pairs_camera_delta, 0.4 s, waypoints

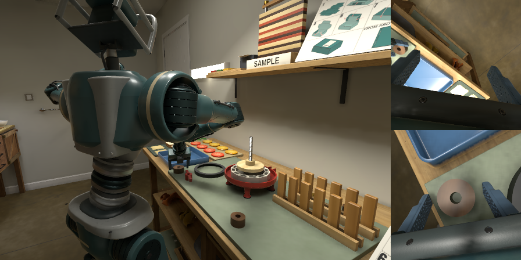R -90 197 1107, -8 75 65, 98 -6 19, 82. L -378 -99 1064, 2 98 20, -82 -9 56, 110. Base. Camera 461, -2 -98 -20

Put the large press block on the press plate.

R: position x=+0 y=+10 z=+2 rotation rx=+0.1 ry=+0.0 rz=-0.1 grip=-45 | L: position x=+0 y=+0 z=+0 | base forward=+0 left=+0 turn_left=+0.0
